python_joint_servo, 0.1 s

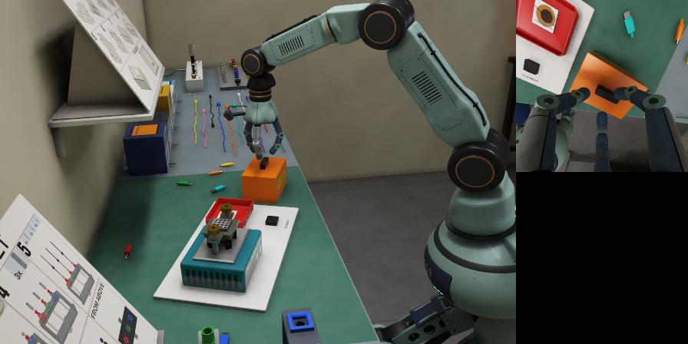R joints 36 21 85 8 65 72, 427 -300 936, 1 0 -100, -36 -93 -1, 42, tips 0 -29 147, 25 14 146, -25 15 147. Torso joints 151. Base. Camera 558 987 1469, -8 -90 -42, -99 11 -4
arm.servo_j([0.626, 0.371, 1.477, 0.135, 1.130, 1.260])
arm.gripper.move(0.042)
arm.move_thumb(0.000, -0.029, 0.147)
arm.move_index(0.025, 0.014, 0.146)
arm.move_middle(-0.025, 0.015, 0.147)
torso.move(0.151)
base.move(0.000, 0.000, 0.000)

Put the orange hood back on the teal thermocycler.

arm.servo_j([0.628, 0.374, 1.480, 0.132, 1.124, 1.259])
arm.move_index(0.026, 0.014, 0.146)
